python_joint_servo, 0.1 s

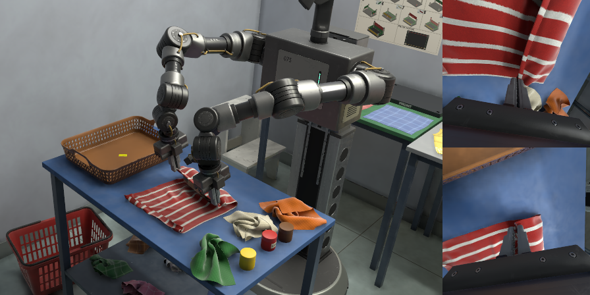R joints 101 15 -126 79 -64 29 70, 549 -191 61, -23 3 -97, -96 12 23, 7. L joints 95 -15 -135 41 -70 48 50, 591 42 58, -23 3 -97, -97 12 23, 2. Torso joints 704. Base. Camera 1591 918 947, -67 -58 -47, -68 73 7
right.servo_j([1.768, 0.266, -2.205, 1.383, -1.109, 0.514, 1.230])
right.gripper.move(0.007)
left.servo_j([1.658, -0.260, -2.362, 0.714, -1.215, 0.838, 0.876])
left.gripper.move(0.002)
torso.move(0.704)
base.move(0.000, 0.000, 0.000)

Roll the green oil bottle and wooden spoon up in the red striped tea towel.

right.servo_j([1.758, 0.259, -2.210, 1.367, -1.110, 0.522, 1.221])
left.servo_j([1.639, -0.275, -2.394, 0.686, -1.206, 0.861, 0.871])
left.gripper.move(0.004)
